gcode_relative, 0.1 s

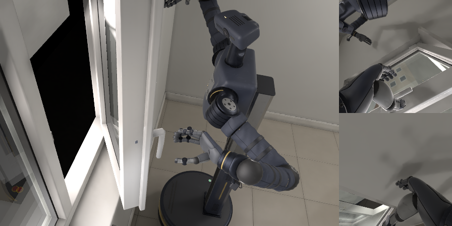R 341 -87 1653, 25 90 -35, 90 -35 -26, 96, tips 15 -12 123, 21 106 124, 4 106 125, -13 107 122, -28 104 102. L 212 508 1460, 97 20 -15, -20 98 0, 66, tips 15 -6 124, 21 -87 126, 4 -87 125, -13 -87 122, -27 -86 110. Camera 219 1069 2176, 5 -70 -71, -98 -17 10

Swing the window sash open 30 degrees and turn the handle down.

T2 G91 G1 X-8.8 Y-2.8 Z1.6 A0.0 B-0.2 C-2.2 S65.5
